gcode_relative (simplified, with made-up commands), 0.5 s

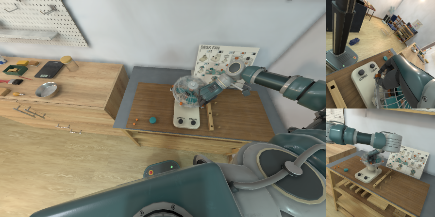R 380 -317 198, -1 5 -100, -16 99 5, 2, tips 14 35 124, 16 59 125, 7 44 67, -9 40 58, -21 39 53. Base. Head -14 60. Camera 118 -23 724, 48 -11 -87, -23 -97 0

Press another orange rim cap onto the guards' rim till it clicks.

G91 G1 X0.4 Y-0.1 Z0.8 A0.0 B0.0 C0.0 S0.0
M100 (thumb) -2.0 -15.9 5.4
M100 (index) -2.1 15.1 5.3
M100 (middle) 0.1 0.1 0.1
M100 (ring) 0.2 -0.1 1.0
M100 (little) -0.8 0.9 0.3
